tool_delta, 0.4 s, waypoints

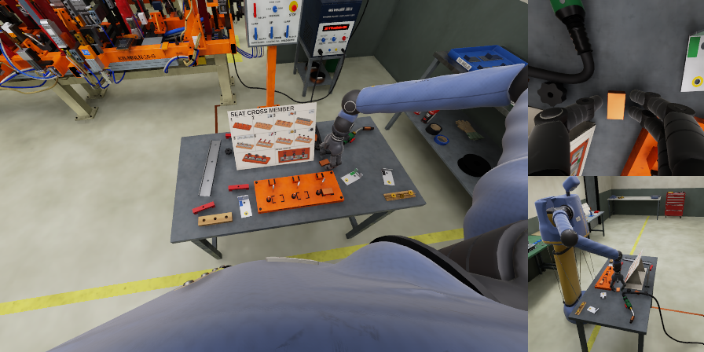R 329 824 604, 0 100 0, 37 0 -93, 44, tips 0 -34 177, 15 32 178, -15 32 178. Base. Head -8 58. Camera 847, 0 85 52, 100 0 0

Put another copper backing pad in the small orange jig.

R500500499500500500490t500505500i500496500m500496500
